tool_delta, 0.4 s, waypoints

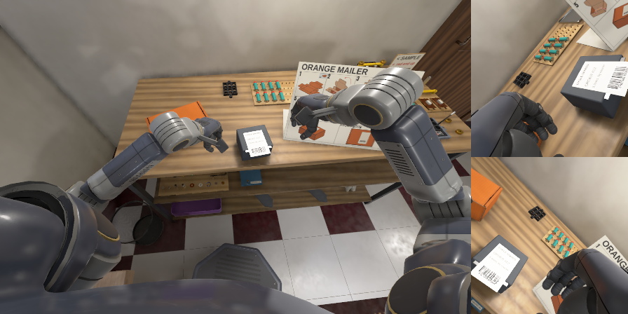R 178 383 338, 1 100 6, -25 -6 97, 31, tips 15 24 124, 21 70 125, 4 70 125, -13 71 121, -28 73 109. L -72 493 368, 4 100 8, -37 9 -92, 26, tips 15 -26 124, 21 -67 125, 4 -68 125, -13 -68 122, -27 -70 109. Base. Head 9 57. Camera 630, 0 84 54, 100 0 0

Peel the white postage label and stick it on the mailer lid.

R561466553462491521501t500499500i500500500m500500500r500499500l500500500 L348477499493507543501t500500500i500501500m500500500r500500500l500500500 B500500500 E500500
